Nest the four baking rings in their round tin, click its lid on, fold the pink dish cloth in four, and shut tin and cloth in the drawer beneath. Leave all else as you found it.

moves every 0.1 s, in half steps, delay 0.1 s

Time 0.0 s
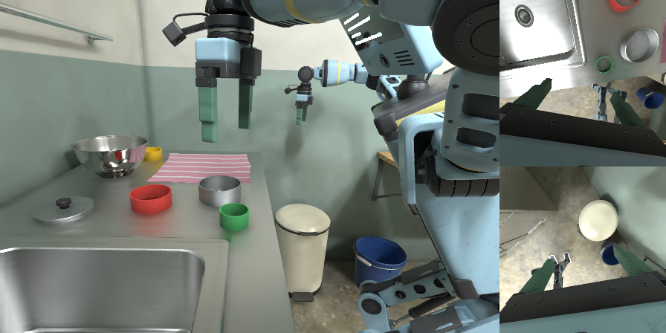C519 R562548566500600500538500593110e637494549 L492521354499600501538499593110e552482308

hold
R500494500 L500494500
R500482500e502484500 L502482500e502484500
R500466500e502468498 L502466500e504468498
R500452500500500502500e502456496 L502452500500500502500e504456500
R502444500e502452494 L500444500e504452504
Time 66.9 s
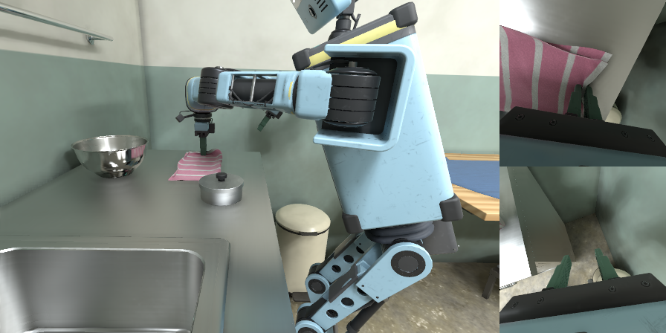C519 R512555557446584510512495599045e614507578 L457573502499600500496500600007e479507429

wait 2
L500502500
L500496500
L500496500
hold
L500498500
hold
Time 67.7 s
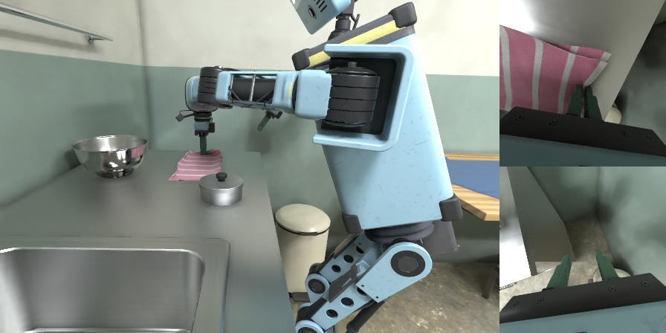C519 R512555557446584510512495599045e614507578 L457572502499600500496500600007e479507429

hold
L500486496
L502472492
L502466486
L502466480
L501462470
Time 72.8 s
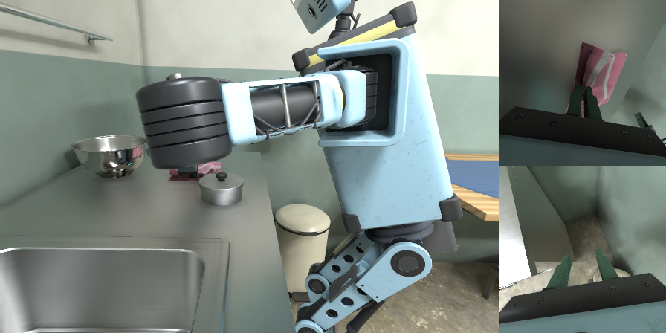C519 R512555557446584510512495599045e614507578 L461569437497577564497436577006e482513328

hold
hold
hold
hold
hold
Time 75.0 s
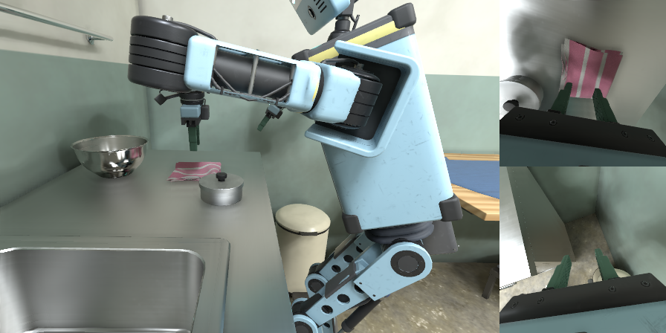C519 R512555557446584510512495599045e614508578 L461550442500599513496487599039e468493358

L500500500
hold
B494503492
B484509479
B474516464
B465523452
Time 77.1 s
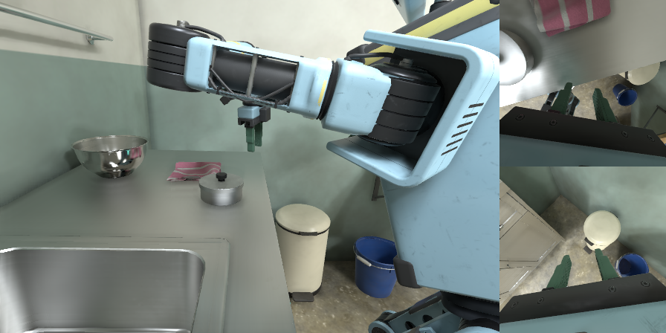C519 R607555520458584535558495581045e706508489 L506550444506599511545487589039e471493367

hold
hold
R496502498498500501500 L498500501
R479512484491500505500 L490502503500498500500
R460526468482502508500 L482504506498494501500
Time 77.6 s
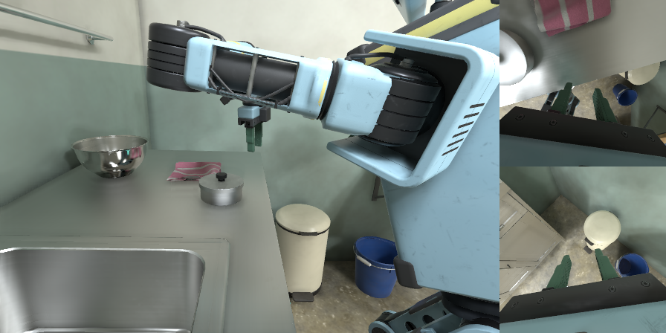C519 R606555519458584535558496581045e706508489 L506550444506599512545487589039e471493367

R438540453470502513500 L469506511497490499500
R425548442464504518500 L461506516497488499500
R419552436461504520500 L453508518497486502500
R418550434460502519500 L448510519497484502500
R415550434460502519500e436522537 L447510520496484500500
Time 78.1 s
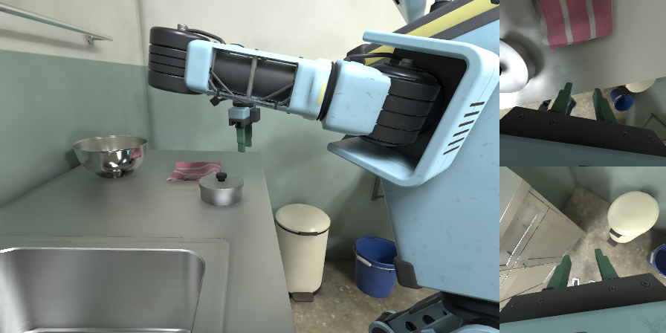C519 R590566507447584513559525577045e695510498 L497552447504599510536489593039e471494368

R416548435461504520500e436524533 L447510520496484500500
R417548437461504520500e435530528 L447510520497484502500
R419548436461504520500 L447510520497484502500
R417546437461504520500 L448508521497484502500
R417546437461502520500 L447510520497484502500e508500525
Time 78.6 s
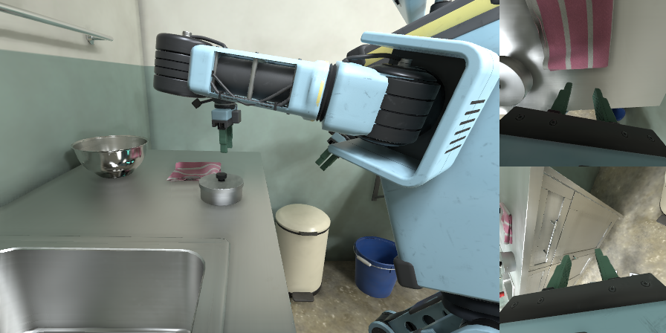C519 R566579489432572486553561559045e677518506 L482554453503600506522493597039e472496373

R418544439461502520500 L447510520497484502500
R422542441463504519500 L448508519497484502500
R440532456468504516500 L458510515496486500500
R455522471473504513500 L464506514498488501500
R463516480476502514500 L470504513498490501500
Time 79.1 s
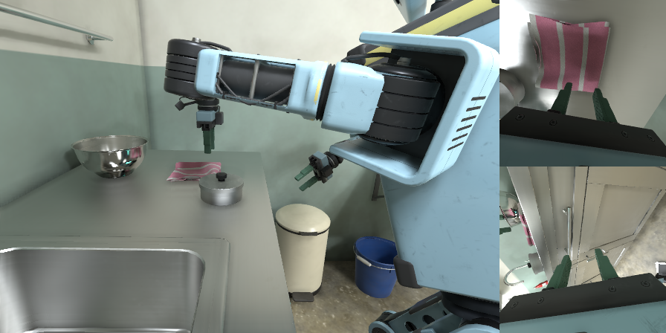C519 R545590474421550465541586531045e659534507 L469557458501600503507497600039e474498380

R449524476474502515500 L466506513498490501500
R426536476473504513500 L462508515498490501500
R419536480473504513500 L463508512498490501500
R430528487475502512500 L471504510498490501500
R456518496484502509500 L482502506498494501500
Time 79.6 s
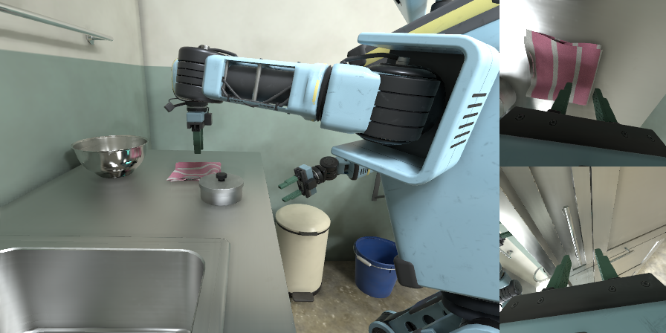C519 R529597468415530457530595507045e650561493 L459559462500600501497499600039e477500386

R483506498493502504500
L500500500
hold
hold
R489500502 L500510504
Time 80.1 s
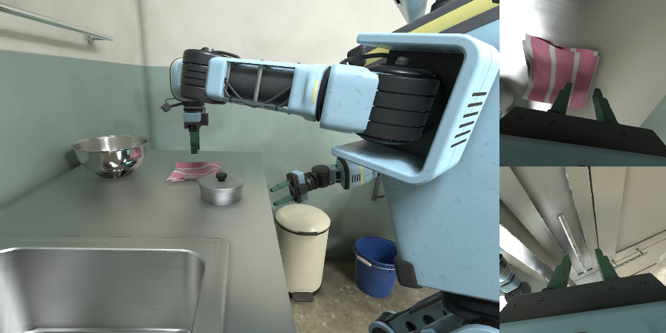C519 R523600468413523456526597499045e645568486 L457559463500600500495500600039e478500389

R475498501 L501526509
R465496500 L503540512
R460496498 L503546512
R462496499 L501542509e506516515
R471498498502500499500 L501530506
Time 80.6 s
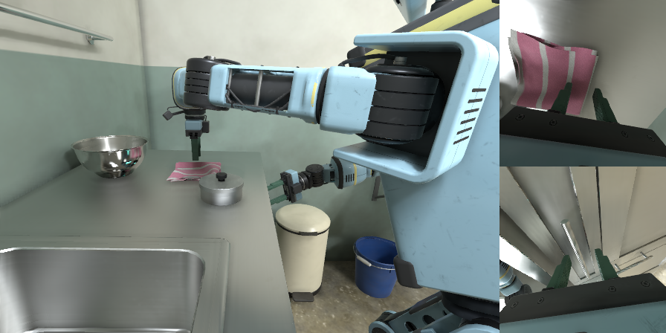C519 R516599468413523456526597499045e639568486 L457566465500600500494500600039e480505391

R475500501 L501524502
R475500501 L500524500
R483502498 L500518500
L500508500
R498500501
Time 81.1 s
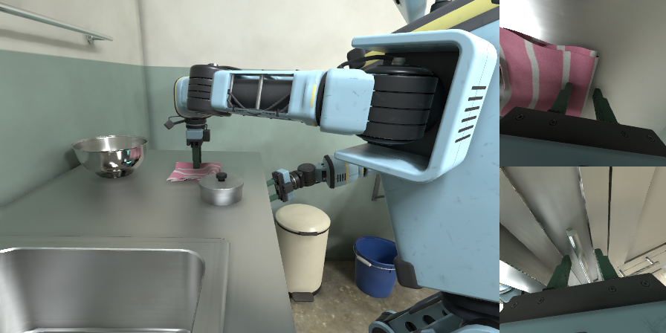C519 R510599468413524456526597500045e632568484 L458573466500600500495500600040e481507393

R498500501500500500460 L499508498500500500460
R498500501500500500460
R500500500500500500460
hold
hold
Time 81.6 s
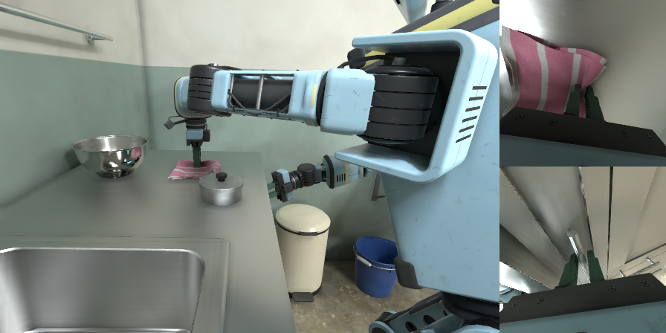C519 R509599468413524456526597500012e631568484 L458573466500600500494500600004e480507393

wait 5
R499500503
R498500504
hold
hold
R516500504 L499492498
R534500503 L499472494
R556500505 L502454487
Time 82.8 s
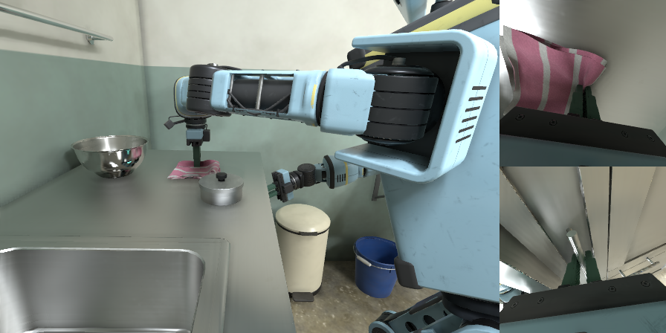C519 R510599468413523456526597500012e632568485 L457572466500600500494500600003e480507392

R572500504e569494515 L505444481
R585500504e578492515 L506440471
R590500503e587492510 L504436463
R593500504e588492504 L503434457
R592500502e586488501 L504434459
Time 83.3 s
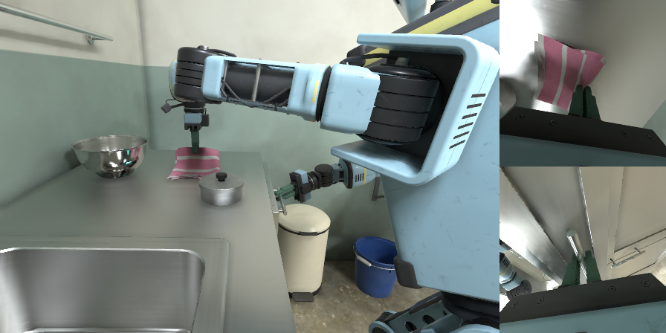C519 R528599468413523457526597500012e651567487 L458557459500600500494500600003e476499384

R593500501e586484496 L505432460
R592500502e584482493 L506434459
R591500500e582480489 L511434459
R589500501e578478487 L523440464
R591500500e576472483 L544450477
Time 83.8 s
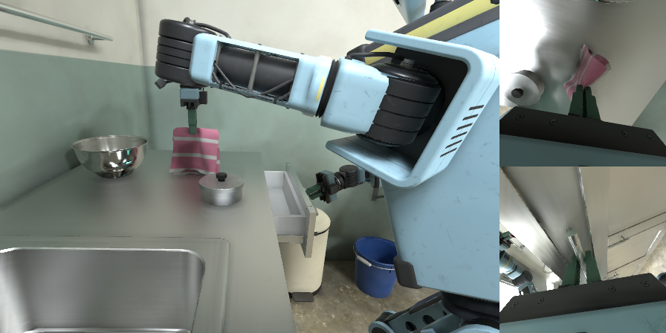C519 R553599468413523457526597500012e674563485 L459539448500600500494500600003e473490372

R588498500e573470483 L560464488
R575498498e561470485 L560478495e502480492
R561498497e547474489 L549488497
R535498496e525484495 L527492498
Re507494500 L509498499
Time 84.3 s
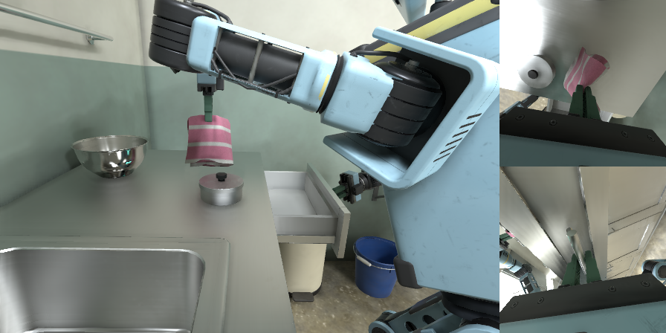C519 R574599469413523457526597501012e692556480 L473530444500600500494500600003e473484367

hold
hold
hold
hold
hold
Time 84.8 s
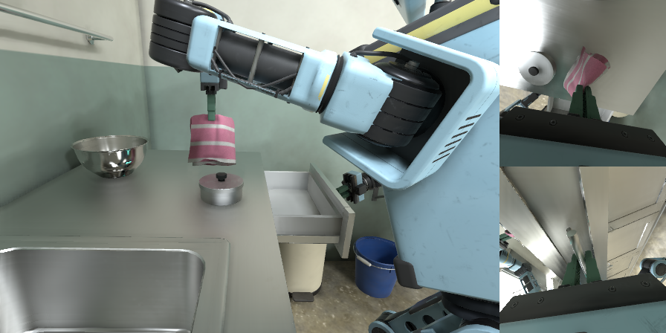C519 R576599469413524457526597501012e693555480 L474530444500600500494500600003e473484367

hold
hold
hold
hold
hold
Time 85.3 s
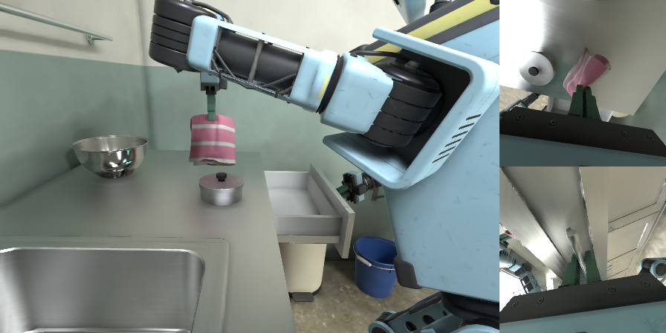C519 R576599469413524457526597501012e693555480 L474530444500600500494500600003e473484367

hold
hold
hold
hold
hold
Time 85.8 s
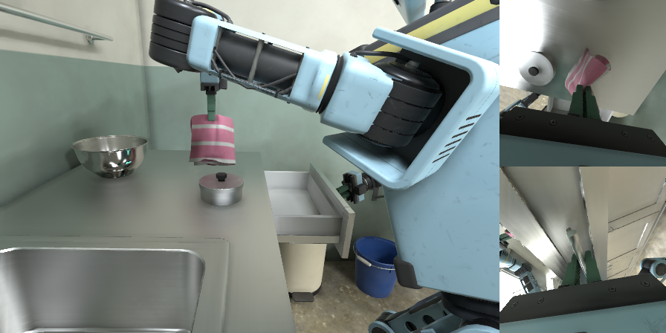C519 R576599469413524457526597501012e693555480 L474530444500600500494500600003e473484367

hold
hold
hold
hold
hold
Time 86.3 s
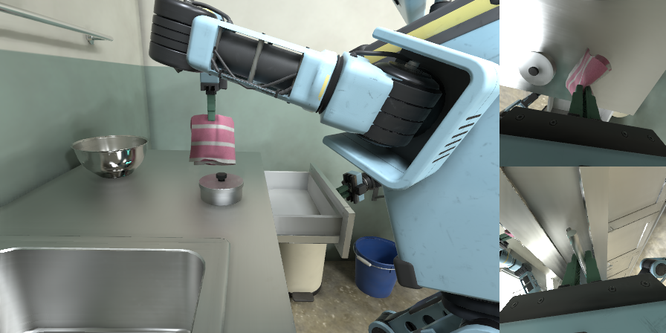C519 R576599469413524457526597501012e693555480 L474530444500600500494500600003e473484367

hold
hold
hold
hold
hold
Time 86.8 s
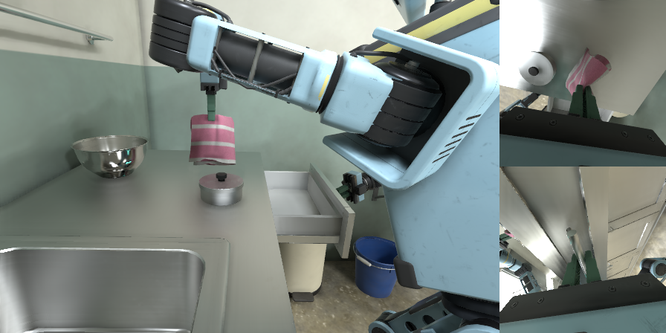C519 R576599469413524457526597501012e693555480 L474530444500600500494500600003e473484367

hold
hold
hold
hold
hold
L527500498500502500500
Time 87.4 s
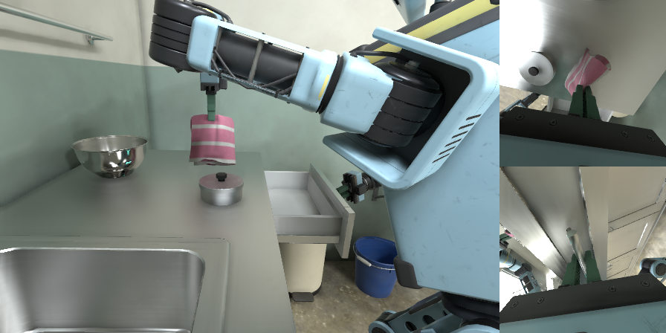C519 R576599469413524457526597501012e693555480 L474530444500600500494500600003e473484367

L557502499
L584500502500502500500
L603500502500504500500
L609500501e512480521
L609502501500504500500
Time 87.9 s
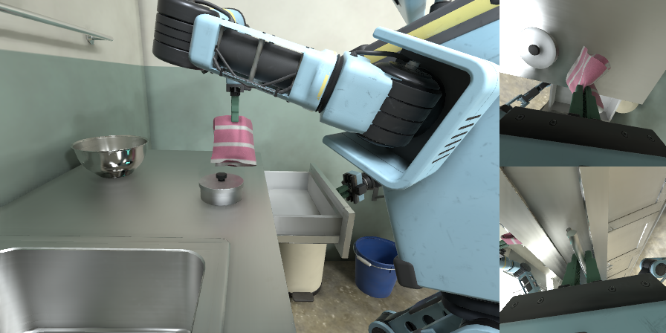C519 R576599469413524457526597501012e693555480 L494530444500600500497500600003e474483369

L610502498
L609506492501504497500
L604512479
L596522462500502500500
L584534446e507490508
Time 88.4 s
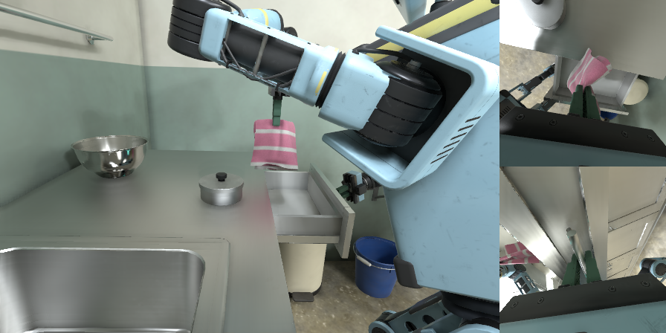C519 R576599469413524457526597500012e693555480 L523533441500600500500500600003e478479377

L570546438
L549564446
L530578464
L514586480
L503588489
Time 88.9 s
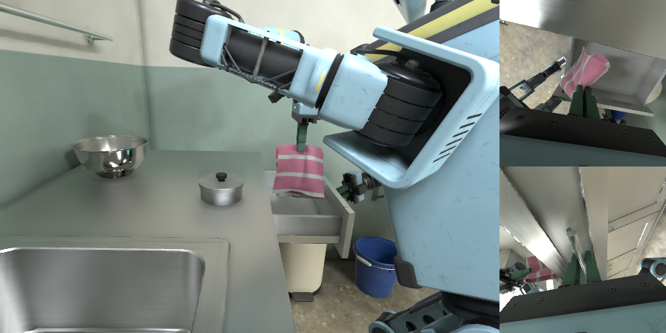C519 R576599469413524457526597500012e693555480 L537549428500600500500500600003e478482380

L499588491e494546513
L499588494e497544515
L500586500e498546517
L501580509e504548523
L498566529e510540529
